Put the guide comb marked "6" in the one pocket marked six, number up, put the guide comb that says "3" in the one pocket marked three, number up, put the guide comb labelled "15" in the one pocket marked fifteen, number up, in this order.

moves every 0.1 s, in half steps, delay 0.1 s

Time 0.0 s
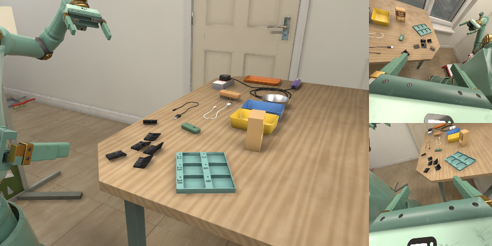C523 R446549348528543586594507466110e379575310 L427525492545551427423480439110e353545555

hold
R504506517497496499500
R509514544492490498500
R511522566486482497500
R514526577482474497500
R514530581478470495500 L497498499
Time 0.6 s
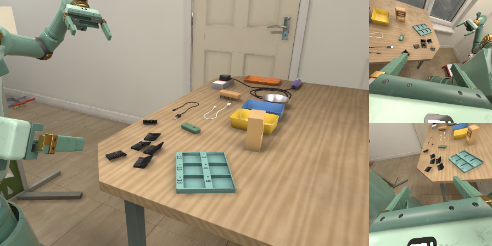C523 R448553358520549585597503475110e382575309 L428526492545551427423480439110e353545555

R514530581478468495460
R514530581478468495460
R516532580478468495460e588462482
R516534580477468493489e596454486
R514534581477468493500
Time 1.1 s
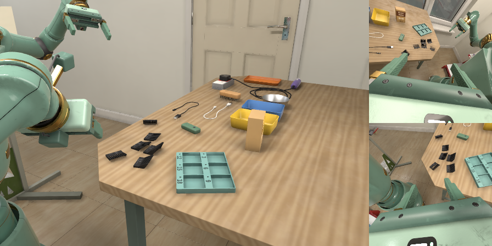C523 R452561379498565576600497505066e401566303 L427525492545551427423480439110e353545555

R512530571480474494500
R510524553485480495500
R508520542489482498500
R507518541491484496500
R508520538491486496500e558464520
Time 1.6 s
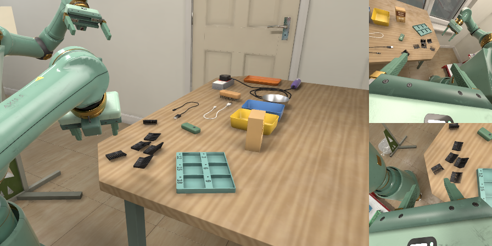C523 R454569395485577562596496528066e424548301 L427525492545551427423480439110e353545555

R508522535491486496500e554520539
R509522537489484498500e555550553
R508522538489484498500e553548561
R507532548485480495500e561544573
R509544558481474496500
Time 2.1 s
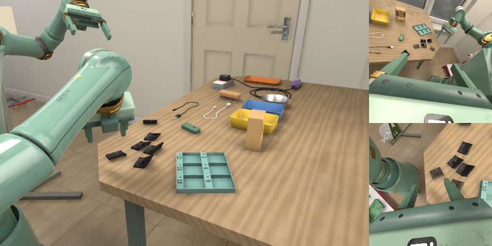C523 R457575405479583552591497542066e439551312 L427525492545551427423480439110e353545555

R509550556483476496500
R507548545488482496500 L500498500
R502532525
R501512509497498499500
hold
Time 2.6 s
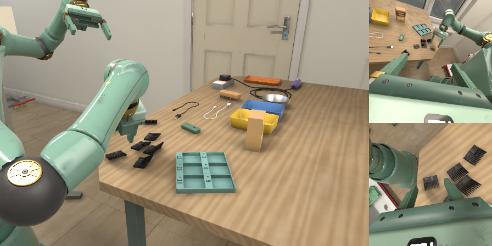C523 R458586416474589538583500556066e451558329 L427525492545551427423480439110e353545555

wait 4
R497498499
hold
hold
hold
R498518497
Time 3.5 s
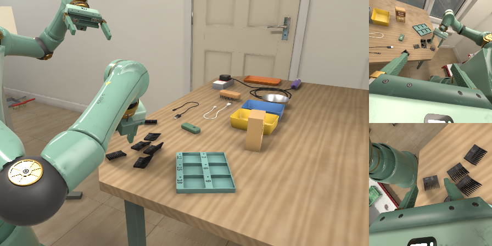C523 R458586416474589537583501556066e451558330 L427525492545551427423480439110e353545555

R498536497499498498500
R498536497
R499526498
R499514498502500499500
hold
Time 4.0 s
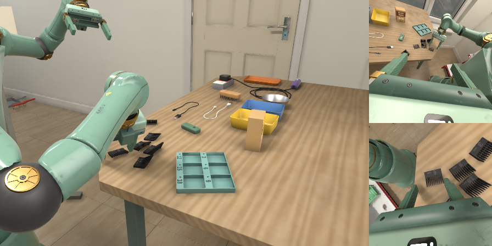C523 R458593416474589537582501557066e449560329 L427525492545551427423480439110e353545555

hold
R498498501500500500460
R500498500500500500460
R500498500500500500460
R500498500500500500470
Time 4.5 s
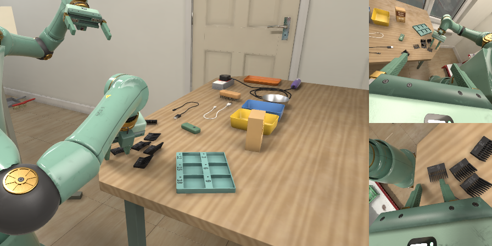C523 R458593416474589537582500557030e449561328 L427525492545551427423480439110e353545555

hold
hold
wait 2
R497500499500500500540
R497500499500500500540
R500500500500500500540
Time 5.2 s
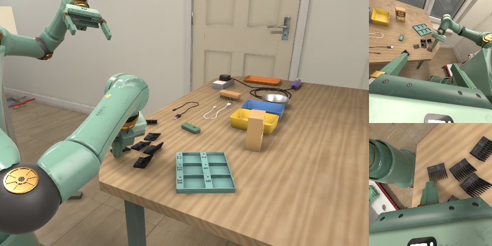C523 R458593416474589537582500557007e449560328 L427525492545551427423480439110e353545555

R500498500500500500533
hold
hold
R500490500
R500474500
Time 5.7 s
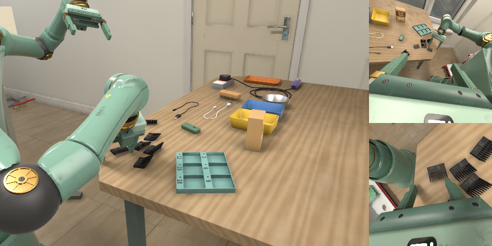C523 R458593416474589537582500557070e449560328 L427525492545551427423480439110e353545555

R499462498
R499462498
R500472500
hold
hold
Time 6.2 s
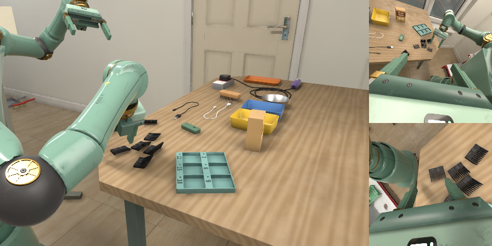C523 R458585416474589537582500557070e451557329 L427525492545551427423480439110e353545555

hold
R503500519500498500484
R506502539500496500500
R506510539500494500500
R505518523
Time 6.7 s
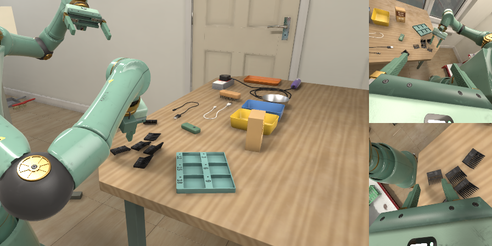C523 R459586420473589537582501558054e453558333 L427525492545551427423480439110e353545555

R501522509502498499500
R499524503e490518504
R500526500
R500524500500500500500
R499514498
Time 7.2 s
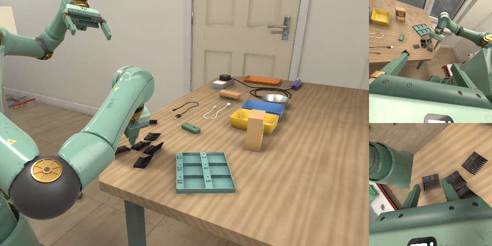C523 R459591423473589537580500560054e453562336 L427525492545551427423480439110e353545555

hold
hold
R499498498500500500460
R500500500500500500460
R500500500500500500460
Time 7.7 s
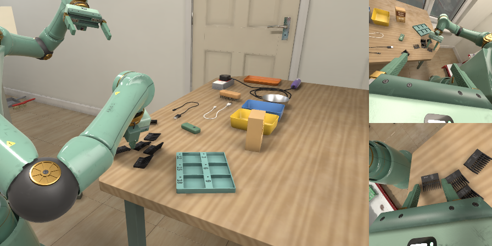C523 R459593423472589537580500560046e452562336 L427525492545551427423480439110e353545555

R500500500500500500490
R499500498500500500490
R499500498500500500490
hold
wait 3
R498478501500502500500
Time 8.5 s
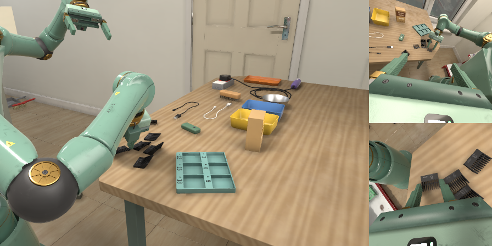C523 R459593423472589537580500560044e452562336 L427525492545551427423480439110e353545555

R500458500500508500500
R508452497497518499500
R514456496497530499500
R522464493497536499500
R528470492499538498500
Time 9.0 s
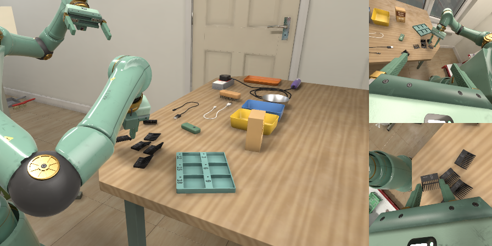C523 R462584422479589540589501546044e454559335 L427525492545551427423480439110e353545555

R534478490497538499500
R536484486497536499500
R538486485496536498500e497500495
R538490485496538498500
R539494487497538499500
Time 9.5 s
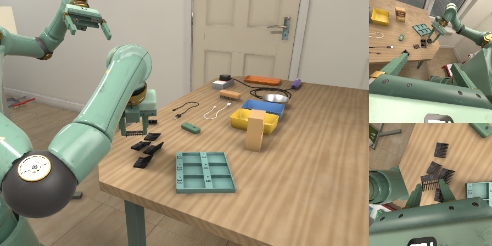C523 R471579419494591542599500513044e453558333 L427525492545551427423480439110e353545555

R539496487497538499500
R538496485497538499500
R540496484497538499500
R540498484496536500500
R540500484496536500500
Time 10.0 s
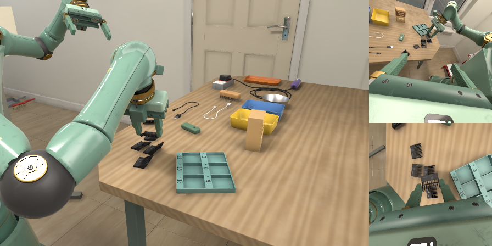C523 R482578416509592539598500478044e453557332 L427525492545551427423480439110e353545555

R538500485496538500500
R538498485497538499500
R538498485498538501500e506486498
R540500484498536501500e510478496
R539500482498536501500e511476498
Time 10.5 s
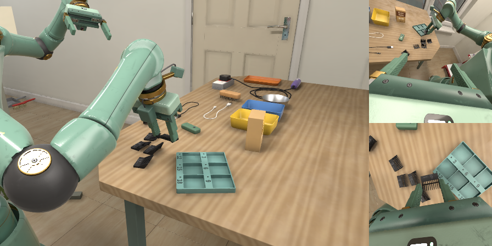C523 R493578412520593532584500446044e454555333 L427525492545551427423480439110e353545555

R539500482497538502500e510478501
R539500482497538502500e509476504
R537500484498538501500e510478505
R537502484498538501500e510480505
R539504482498536501500e512480507
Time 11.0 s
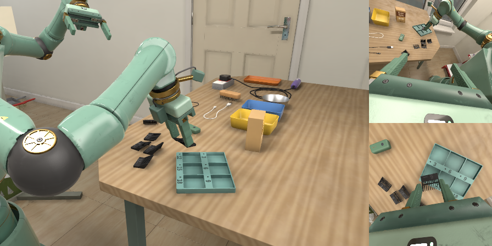C523 R503579407528594521561500420044e457549333 L427525492545551427423480439110e353545555

R537504484498536501500e513478509
R537504484499538503500e512480511
R537506484499538503500e511482514
R535508485499536503500e511482514
R534512483498536501500e512484516
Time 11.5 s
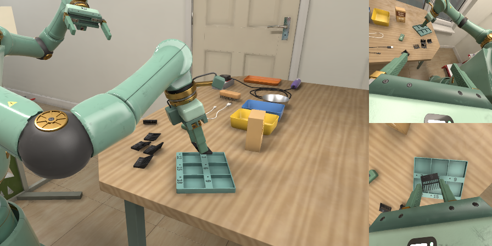C523 R513580403531595510530501405044e460544336 L427525492545551427423480439110e353545555

R534514483498536501500e511486517
R534520483499532503500e511488517
R532522484499524503500e507492515
R521516492500512500500e505496508
Re501498502
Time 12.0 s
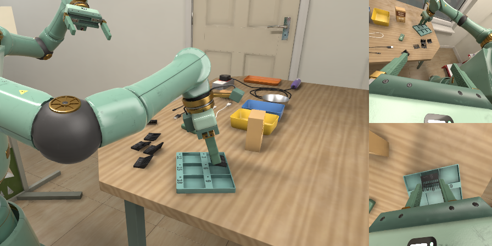C523 R523585399530595501503500400044e463541340 L428525492545551427423480439110e353545555

hold
R499496498
R499502498
R500514500
R500526500499500498500e500500500
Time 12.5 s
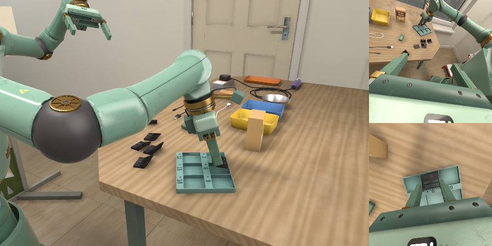C523 R523586399531595501503500400044e463540340 L427525492545551427423480439110e353545555

R499526498
R499518498500500500510
R499510498500500500507
hold
hold
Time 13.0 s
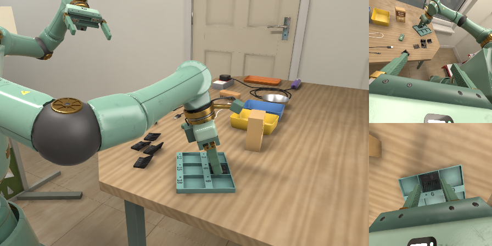C523 R523591399531595500503499400051e463541340 L427525492545551427423480439110e353545555

hold
hold
R498478501
R494456506
R478442526500506500500
R459442547500512500515e514466522
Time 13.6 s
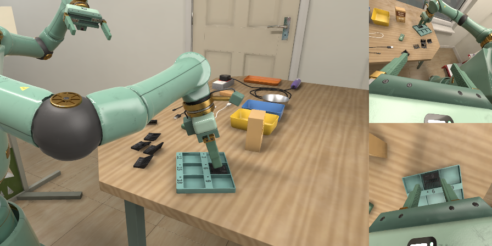C523 R522586400531595500502499400051e463539340 L427525492545551427423480439110e353545555

R441458571500514500500e519458533
R431476582499514503500e520462546
R426490585499514503500e519474556
R426496585500516500500e517478563
R425502586500516500500e515478571
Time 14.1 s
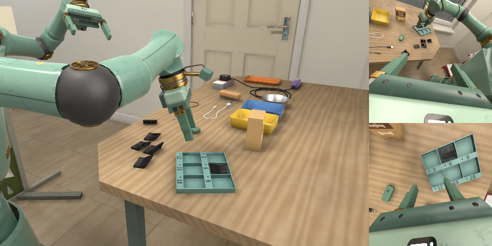C523 R506578419531595496489499401066e468531350 L428525492545551427423480439110e353545555

R426506588501514502500e512476578
R426514585501514502500e508486583
R432522579501514502500e502492584
R444528564501512502500e498502570
R459530547500506500500
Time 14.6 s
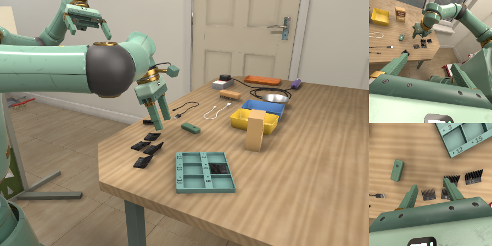C523 R487582441530595492476500403066e470526370 L427525492545551427423480439110e353545555

R477520524500502500500
R493506507
hold
hold
R502522499
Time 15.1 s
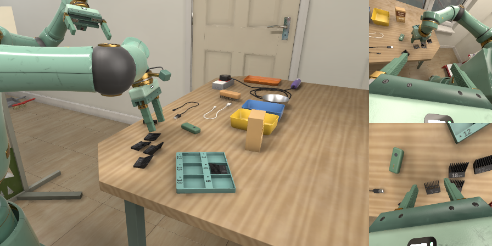C523 R483585445530595492474500404066e470528378 L427525492545551427423480439110e353545555

R502542499e499512503
R501542497e499510503
R499528498
R499516498
hold
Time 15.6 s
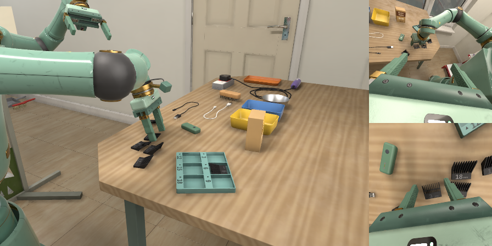C523 R484594445530595492474500404066e469531378 L427525492545551427423480439110e353545555

hold
R499498498500500500460
R499498498500500500460
R500498500500500500460
R498498501500500500490
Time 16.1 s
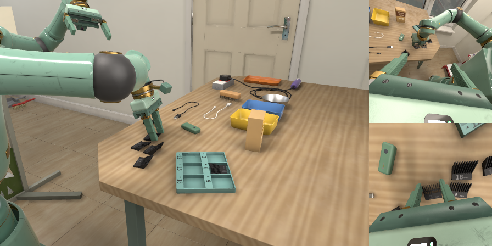C523 R484594445530595492474500404044e469531378 L427525492545551427423480439110e353545555

R498498501500500500490
R499498498500500500490
hold
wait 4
R500480500
R502458499499498498500
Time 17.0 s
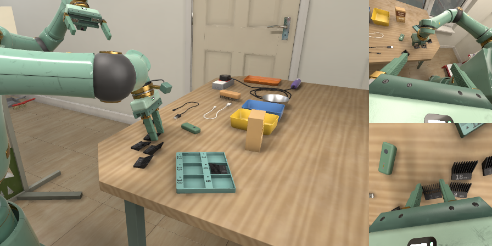C523 R484594445530595492474500404044e469531378 L427525492545551427423480439110e353545555

R516440488498494494500
R534436471499490491500
R559448455498488489500
R575466443497486488500
R583484437496484486500
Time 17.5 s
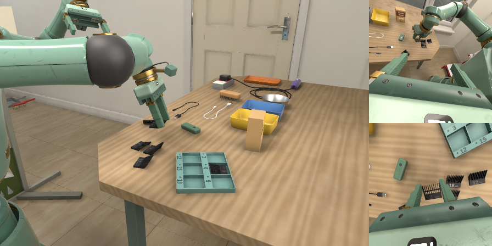C523 R491581440536593493480500402044e470522371 L427525492545551427423480439110e353545555

R585492436498484485500
R584500434499484487500
R584504434500484486500
R584512434499486484500
R580518439500486486500
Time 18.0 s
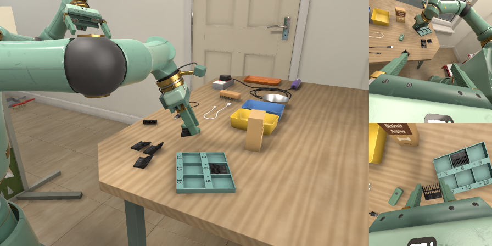C523 R513579423547588497495499400044e469522355 L427525492545551427423480439110e353545555

R563526450501490490500
R544526465500494493500
R521516482
hold
hold
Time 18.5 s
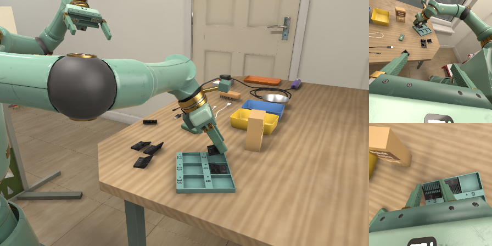C523 R528585412554584501503499400044e467527347 L428525492545551427423480439110e353545555

hold
R498500501
hold
R498500501
R499500503
hold
R498498501
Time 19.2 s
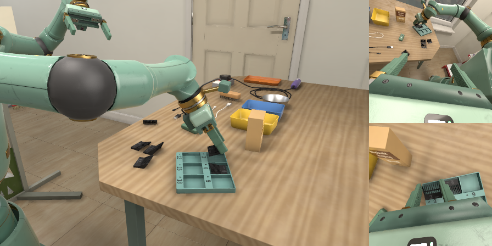C523 R528585412554584501503499400044e467527347 L427525492545551427423480439110e353545555

hold
hold
R499514498
R499528498
R497530499
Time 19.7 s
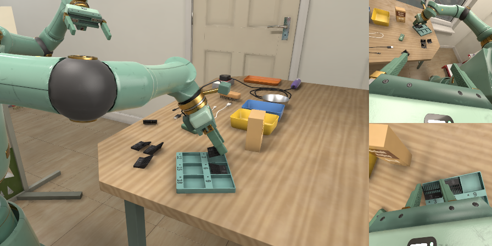C523 R528587412554584501503499400044e467528348 L427525492545551427423480439110e353545555

R498520501500498500510
R500510500500498500507
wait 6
R499498498
hold
R499498498
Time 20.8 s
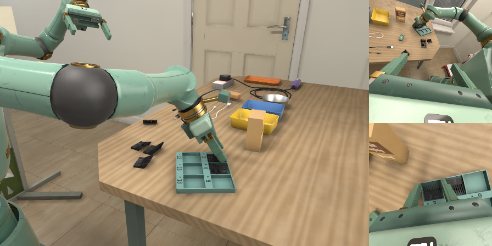C523 R528591412553584501504499400051e467531348 L427525492545551427423480439110e353545555

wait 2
R498478501
R497458502500496500500
R486446516500484500500
R474450531501472502515
R465460541501466502500
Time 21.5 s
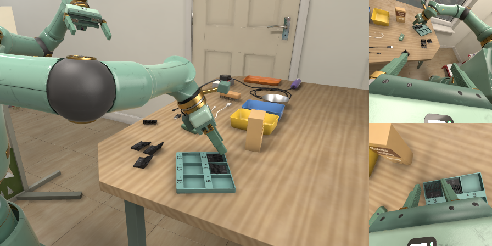C523 R527584413553585504508499400051e467527346 L427525492545551427423480439110e353545555

R461474546499464503500
R459486550499462503500
R455492552499462503500e502492506
R455496552499462503500
R455496552499462503500
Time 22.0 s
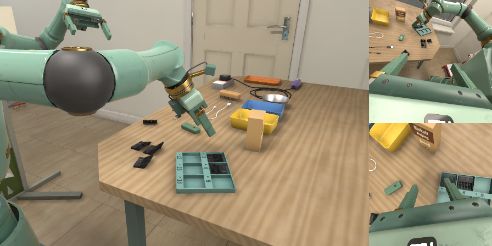C523 R517578426547586520540499409066e467524346 L427525492545551427423480439110e353545555

R454498551499462503500
R454498551499462503500
R454498551499462503500
R455498552499462503500
R454500551498464501500
